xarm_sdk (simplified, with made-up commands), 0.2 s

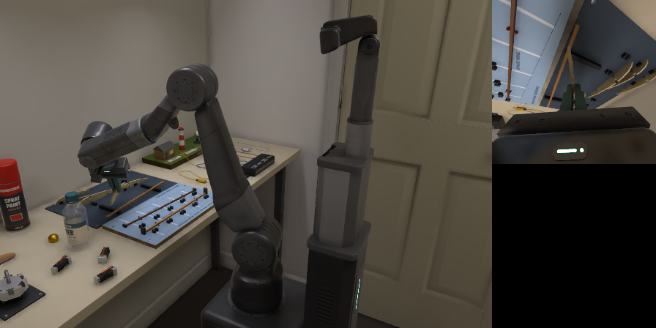R 587 -18 75, 20 -37 -91, 86 50 -1, 3. Base. Camera -333 798 617, 44 -82 -37, -88 -48 1
arm.set_servo_cartesian([586.9, -18.1, 74.7, -179.1, 25.0, 120.7])
arm.set_gripper_position(25)
base.move(0.0, 0.0, 0.0)

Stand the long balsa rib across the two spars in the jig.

arm.set_servo_cartesian([537.5, -25.1, 74.2, -179.1, 25.0, 137.7])
arm.set_gripper_position(0)
